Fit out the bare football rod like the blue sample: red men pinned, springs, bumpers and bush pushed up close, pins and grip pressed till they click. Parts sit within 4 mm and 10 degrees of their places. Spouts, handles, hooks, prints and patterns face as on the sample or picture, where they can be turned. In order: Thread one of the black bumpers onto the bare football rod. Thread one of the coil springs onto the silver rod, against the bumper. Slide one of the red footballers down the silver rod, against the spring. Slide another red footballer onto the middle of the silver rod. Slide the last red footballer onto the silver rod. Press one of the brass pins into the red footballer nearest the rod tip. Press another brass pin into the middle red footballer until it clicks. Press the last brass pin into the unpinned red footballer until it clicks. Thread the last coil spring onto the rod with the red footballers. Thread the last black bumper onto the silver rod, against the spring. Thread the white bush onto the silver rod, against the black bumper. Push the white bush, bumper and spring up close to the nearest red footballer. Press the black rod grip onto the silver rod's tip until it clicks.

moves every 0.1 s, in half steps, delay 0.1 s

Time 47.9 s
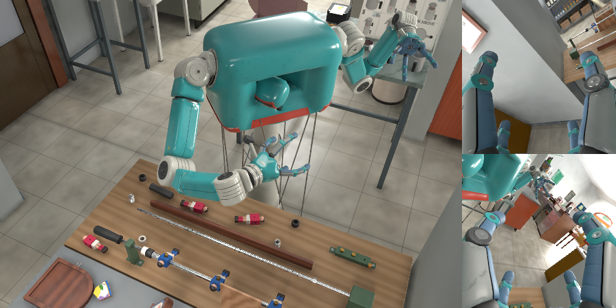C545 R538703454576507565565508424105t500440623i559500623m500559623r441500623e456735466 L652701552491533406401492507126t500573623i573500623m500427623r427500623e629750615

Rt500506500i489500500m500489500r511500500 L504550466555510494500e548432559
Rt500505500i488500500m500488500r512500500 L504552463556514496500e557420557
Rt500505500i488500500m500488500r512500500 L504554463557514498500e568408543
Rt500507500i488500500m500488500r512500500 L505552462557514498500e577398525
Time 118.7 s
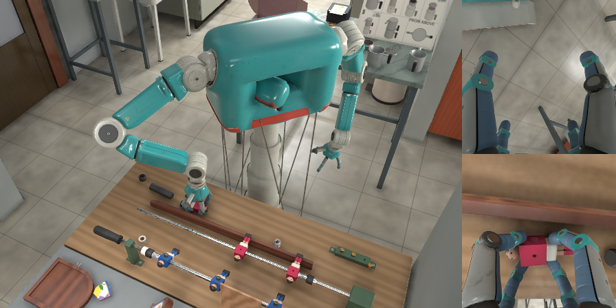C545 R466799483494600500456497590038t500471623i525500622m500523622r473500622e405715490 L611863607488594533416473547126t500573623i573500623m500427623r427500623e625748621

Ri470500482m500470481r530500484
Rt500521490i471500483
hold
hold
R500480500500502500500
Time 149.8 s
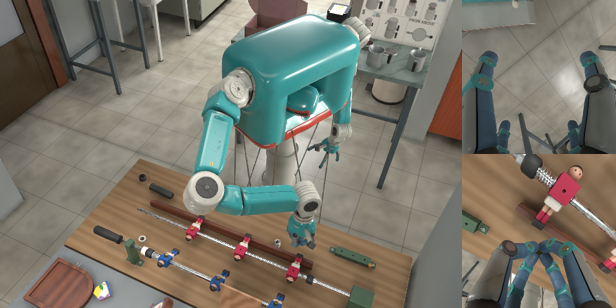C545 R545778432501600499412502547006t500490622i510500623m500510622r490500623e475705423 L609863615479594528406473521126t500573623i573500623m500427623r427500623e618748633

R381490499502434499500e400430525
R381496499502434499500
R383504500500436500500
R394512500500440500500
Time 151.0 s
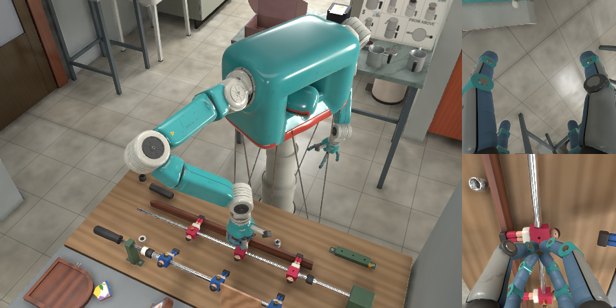C545 R506779432501600500403501474006t500490622i510500623m500510622r490500623e446684436 L609863615479594528406473521126t500573623i573500623m500427623r427500623e618748633

R500506500504500499500
R499510498506500498500
R499512498505500496500
R500512500503500497500
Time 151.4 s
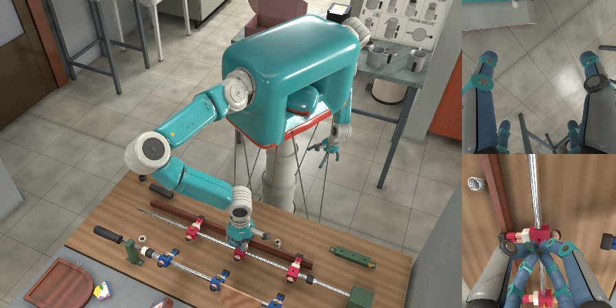C545 R506782432504600503403504474006t500490622i510500623m500510622r490500623e447685436 L609863615479594528406473521126t500573623i573500623m500427623r427500623e618748633

R499512503
R501510502
R500508500
R500506500
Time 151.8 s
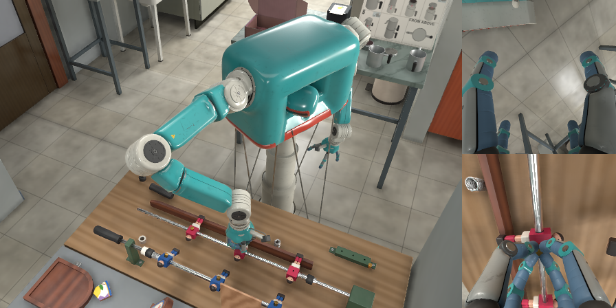C545 R506784432504600503403505474006t500490622i510500623m500510622r490500623e447686435 L609863615479594528406473521126t500573623i573500623m500427623r427500623e618748633

R500506500
hold
hold
R500502500
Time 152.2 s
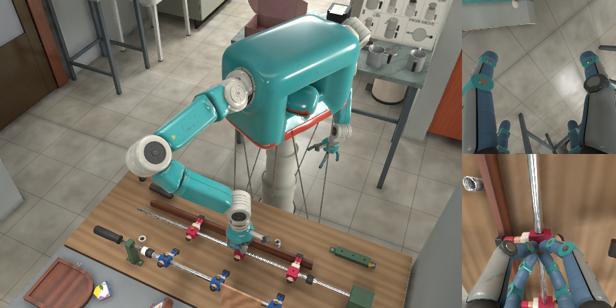C545 R506785432504600503403505474006t500490622i510500623m500510622r490500623e447687435 L609863615479594528406473521126t500573623i573500623m500427623r427500623e618748633

R497506499
R498510501
R498516501
R496520501
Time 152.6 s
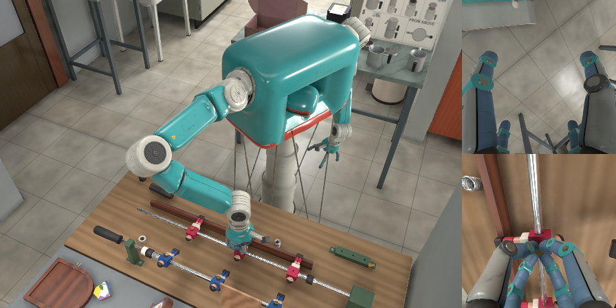C545 R506786432504600503403505474006t500490622i510500622m500510622r491500623e447688435 L609863615479594528406473521126t500573623i573500623m500427623r427500623e618748633

R494522502
R496518501t500511494i481500489m500483490
R496518501m500482489
hold
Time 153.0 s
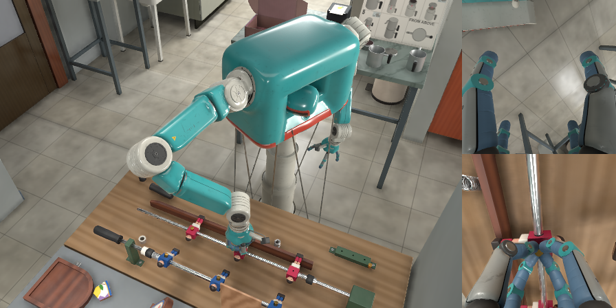C545 R506787432504600503403505474006t500490622i510500622m500510622r491500622e447688435 L609863615479594528406473522126t500573623i573500623m500427623r427500623e618748633

hold
R496512501
R498506501
R500502500
R500496500
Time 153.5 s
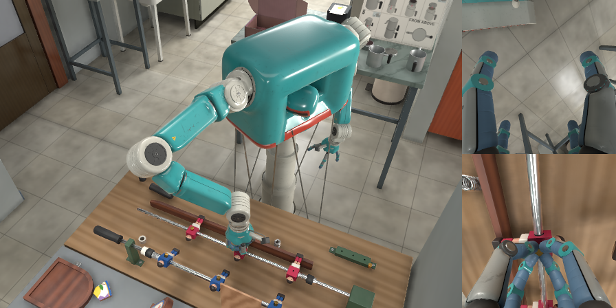C545 R506787432504600503403505474006t500490622i510500623m500510622r491500623e447688435 L609863615479594528406473521126t500573623i573500623m500427623r427500623e618748633

R500496500
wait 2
Rt500506497i490500495m500490495r510500495
Rt500500499i499500500m500499500r501500500
Rt500498500i501500500m500501500r499500500
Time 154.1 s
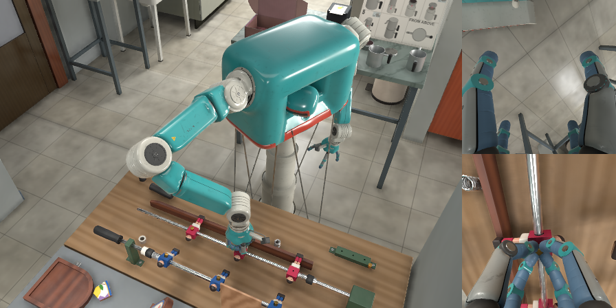C545 R506786432504600503403505475009t500489622i511500624m500511623r489500624e447688435 L609863615479594528406473521126t500573623i573500623m500427623r427500623e618748633

Rt500497500i503500500m500503500r497500500
Rt500497500i504500499m500503499r497500499
Rt500496500i506500499m500505499r494500499
Ri505500500m500504500
Rt500497501m500504501
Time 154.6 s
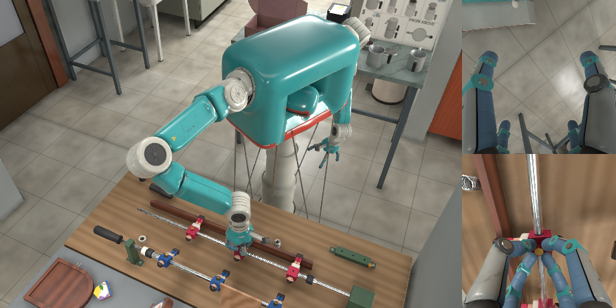C545 R506786432504600503403505475018t500484622i516500623m500515622r484500623e447688435 L609863615479594528406473521126t500573623i573500623m500427623r427500623e618748633

R504488500500502500500
R510468498501506502500
R537458496501522502500
R581460491501546502500
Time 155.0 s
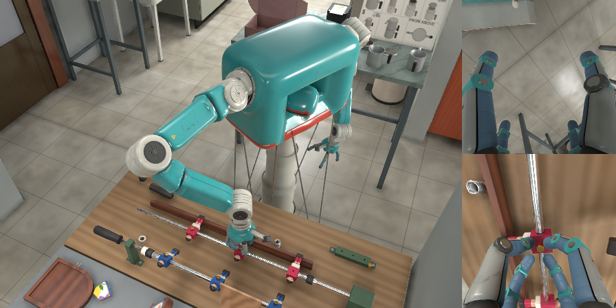C545 R512780431503600504401504487021t500483623i517500623m500517623r482500623e448687434 L609863615479594528406473521126t500573623i573500623m500427623r427500623e618748633

R612470489501562504500e570542454
R624480487500570504500e590550451
R626490486499574503500
R626502486499574503500
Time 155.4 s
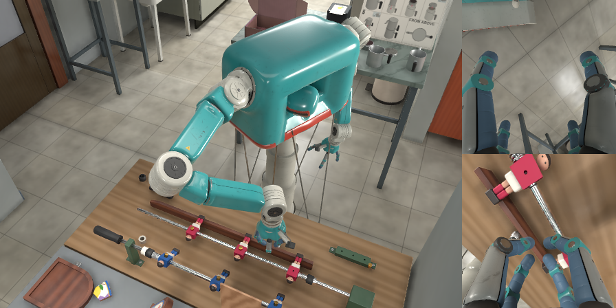C545 R539777428503600503408502539021t500483623i517500623m500517623r482500623e466697425 L609863615479594528406473521126t500573623i573500623m500427623r427500623e618748633

R625508488499574503500
R627510488499574503500
R626512486499574503500
R626512486499574503500
